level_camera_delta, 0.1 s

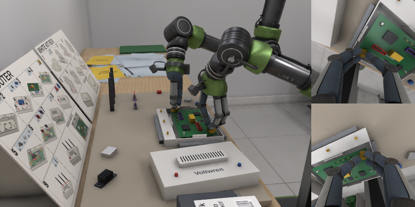R 60 362 897, 1 100 3, 19 -3 98, 9, tips 0 -14 146, 12 12 147, -12 12 147. L 154 364 748, 2 100 -2, -53 3 85, 9, tips 0 14 147, 12 -12 147, -12 -12 147. Base. Camera 435, -1 38 93, 100 1 0

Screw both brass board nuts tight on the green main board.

R500510499499455500500t500500501i500500500m500501500 L499510500500454501499t500499499i500501500m500500501 B500500500
